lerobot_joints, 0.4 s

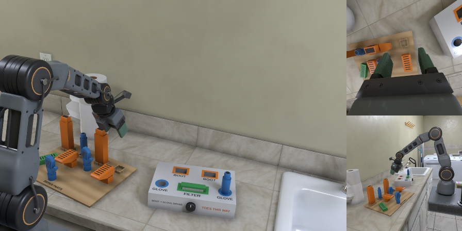R joints -1 9 113 -11 32 19, 536 -11 214, 45 -9 -89, -19 -98 0, 62. Torso joints 574. Base. Camera -450 -578 809, 85 30 -42, 36 -93 6
{"j1.pos": -0.8, "j2.pos": 9.2, "j3.pos": 112.6, "j4.pos": -10.5, "j5.pos": 31.9, "j6.pos": 19.2, "grip.pos": 66, "t1.pos": 574.3, "forward.pos": 0.0, "left.pos": 0.0, "turn_left.pos": 0.0}

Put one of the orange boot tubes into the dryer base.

{"j1.pos": -13.5, "j2.pos": 11.5, "j3.pos": 110.7, "j4.pos": -21.4, "j5.pos": 31.8, "j6.pos": 38.1, "grip.pos": 70, "t1.pos": 574.3, "forward.pos": 0.0, "left.pos": 0.0, "turn_left.pos": 0.0}
